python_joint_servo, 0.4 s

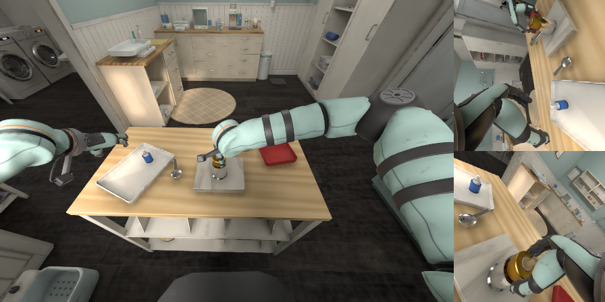R joints 102 36 -93 103 78 -76 111, 511 20 930, -1 0 -100, 98 21 -1, 55, tips 13 6 105, 18 73 106, 4 73 105. L joints 19 82 -3 124 81 -68 3, 493 360 1003, 43 38 -82, -66 75 0, 59, tips 13 -3 105, 18 -75 105, 4 -75 105. Torso joints 230. Camera 153 0 1353, 68 -1 -73, -1 -100 0
right.servo_j([1.788, 0.631, -1.623, 1.798, 1.353, -1.332, 1.934])
right.gripper.move(0.055)
right.move_thumb(0.013, 0.006, 0.105)
right.move_index(0.018, 0.073, 0.106)
right.move_middle(0.004, 0.073, 0.105)
left.servo_j([0.338, 1.431, -0.057, 2.162, 1.406, -1.180, 0.054])
left.gripper.move(0.059)
left.move_thumb(0.013, -0.003, 0.105)
left.move_index(0.018, -0.075, 0.105)
left.move_middle(0.004, -0.075, 0.105)
torso.move(0.230)

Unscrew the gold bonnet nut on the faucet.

right.servo_j([1.937, 0.415, -1.743, 1.617, 1.743, -1.713, 2.659])
right.gripper.move(0.042)
right.move_thumb(0.012, 0.009, 0.105)
right.move_index(0.018, 0.063, 0.106)
right.move_middle(0.004, 0.065, 0.105)
left.servo_j([0.344, 1.428, -0.064, 2.163, 1.402, -1.183, 0.058])
left.move_thumb(0.013, -0.004, 0.105)
left.move_index(0.018, -0.074, 0.105)
